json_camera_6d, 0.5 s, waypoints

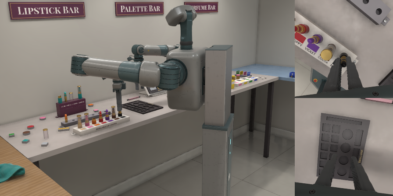R -52 -72 2124, 4 97 26, 75 -20 63, 36. L -169 64 1876, 4 97 25, 6 -25 97, 13. Base. Camera 622, -3 -96 -26
{"right": {"position": [-0.052, -0.072, 2.124], "rotation": [-0.662, -0.168, 0.731, 0.749, -0.197, 0.633], "gripper": 0.036}, "left": {"position": [-0.169, 0.064, 1.876], "rotation": [-0.998, 0.021, 0.066, 0.059, -0.250, 0.966], "gripper": 0.013}, "base": [0.000, 0.000, 0.000]}

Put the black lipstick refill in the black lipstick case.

{"right": {"position": [-0.052, -0.072, 2.124], "rotation": [-0.662, -0.169, 0.730, 0.749, -0.198, 0.633], "gripper": 0.036}, "left": {"position": [-0.169, 0.067, 1.878], "rotation": [-0.998, 0.018, 0.065, 0.058, -0.251, 0.966], "gripper": 0.023}, "base": [0.000, 0.000, 0.000]}
